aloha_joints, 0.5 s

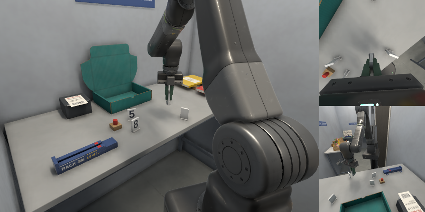R joints -3 46 79 0 55 18, 605 -37 113, 0 0 -100, -26 -97 0, 7. Torso joints 489. Camera -111 239 448, 85 -28 -45, -29 -96 4
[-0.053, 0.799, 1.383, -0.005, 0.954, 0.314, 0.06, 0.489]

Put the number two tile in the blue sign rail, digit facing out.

[-0.271, 0.720, 1.553, 0.000, 0.870, 0.834, 0.01, 0.489]
